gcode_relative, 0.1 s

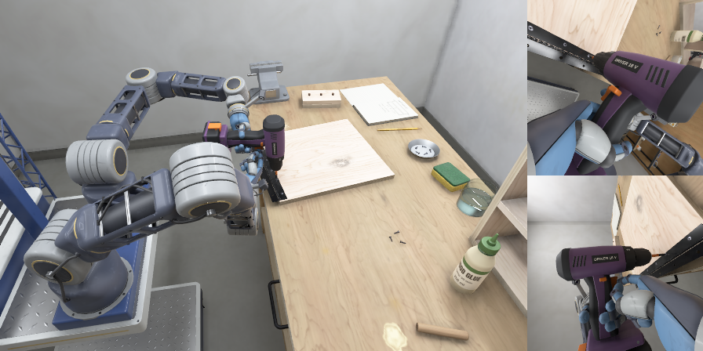R 587 155 179, -20 76 61, 56 60 -57, 0, tips 27 66 80, 23 95 99, 5 34 54, -9 32 49. L 585 162 201, -13 -95 30, -11 31 94, 22, tips 11 -21 103, 17 -63 104, 3 -49 104, -10 -53 100. Camera 559 -586 759, 7 73 -68, 99 -14 -4

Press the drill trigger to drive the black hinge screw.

T1 G91 G1 X0.2 Y0.5 Z-0.5
T1 M100 (index) 0.6 -0.9 0.3
T2 G91 G1 X0.2 Y0.0 Z-0.8 A0.0 B0.0 C0.0 S6.8
T2 M100 (thumb) 0.7 -1.4 -1.0
T2 M100 (ring) -0.1 -1.6 0.9
